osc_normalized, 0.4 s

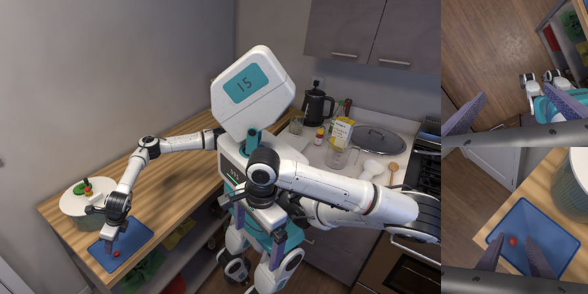R 602 -168 72, 27 -21 -94, -62 -79 0, 46. L 265 262 341, 0 0 -100, 0 -100 0, 128. Base. Camera 536 549 919, -42 -70 -57, -85 53 -2

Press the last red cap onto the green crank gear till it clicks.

[-0.002, 0.013, -0.046, 0.000, 0.000, 0.000, 0.28, 0.000, 0.000, 0.000, 0.000, 0.000, 0.000, -1.00, 0.000, 0.000, 0.000]
